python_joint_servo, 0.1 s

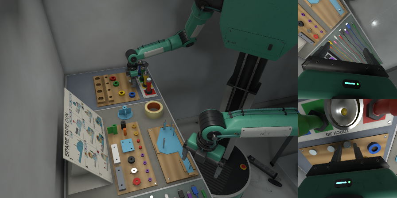R joints -31 22 41 92 36 -81 3, 178 -639 31, 0 0 -100, 64 77 0, 38. L joints 72 15 -87 73 74 -83 59, 651 31 253, 0 0 -100, 0 100 0, 110. Torso joints 930. Base. Camera 1105 118 929, -62 -42 -66, -57 82 1
right.servo_j([-0.549, 0.383, 0.713, 1.610, 0.632, -1.413, 0.057])
right.gripper.move(0.038)
left.servo_j([1.256, 0.267, -1.527, 1.282, 1.290, -1.448, 1.027])
left.gripper.move(0.110)
torso.move(0.930)
base.move(0.000, 0.000, 0.000)

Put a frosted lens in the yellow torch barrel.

right.servo_j([-0.541, 0.382, 0.704, 1.589, 0.627, -1.397, 0.051])
